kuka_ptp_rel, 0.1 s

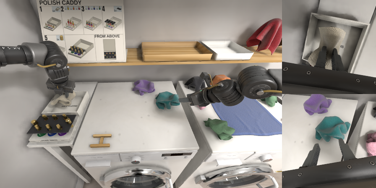R joints 112 56 -121 125 -34 -24 -60, 567 -256 138, 63 35 -70, 48 -88 0, 51. L joints 113 29 -131 82 -69 -1 -40, 652 400 114, 26 34 -90, 4 -94 -34, 15. Torso joints 703. Base. Head -3 41. Camera 135 -4 557, 75 -4 -66, -5 -100 0

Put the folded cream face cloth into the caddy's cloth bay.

R: PTP_REL {A1 0.02, A2 -0.08, A3 0.01, A4 0.01, A5 -0.04, A6 -0.03, A7 0.08}
L: PTP_REL {A1 -0.59, A2 0.58, A3 0.07, A4 -0.07, A5 0.87, A6 -0.36, A7 -0.22}
L: GRIP(8.5)
